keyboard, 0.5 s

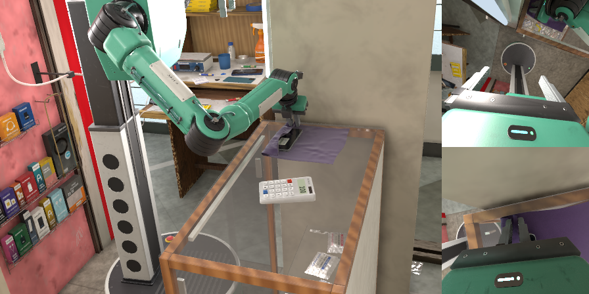R 185 702 1557, 20 88 44, 91 0 -41, 14. L -8 321 1663, 0 100 0, -25 0 -97, 110. Camera 723, -4 44 89, 100 10 0

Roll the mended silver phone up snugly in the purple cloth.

R> d35 r5 s15
